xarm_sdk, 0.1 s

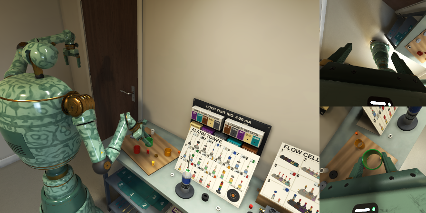R 316 -477 182, 28 -60 -75, -90 -43 0, 49. L 518 287 507, 0 0 -100, 0 -100 0, 110. Base. Camera -561 -900 943, 82 34 -46, 40 -91 4
right.set_servo_cartesian([316.1, -476.9, 182.5, 180.0, -41.3, -64.8])
right.set_gripper_position(378)
left.set_servo_cartesian([518.0, 286.6, 506.9, -179.9, -0.2, 0.0])
left.set_gripper_position(850)
base.move(0.0, 0.0, 0.0)

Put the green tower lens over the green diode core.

right.set_servo_cartesian([297.3, -527.5, 199.1, 179.3, -41.3, -65.2])
right.set_gripper_position(362)
left.set_servo_cartesian([518.1, 286.8, 506.8, -179.9, -0.2, 0.1])
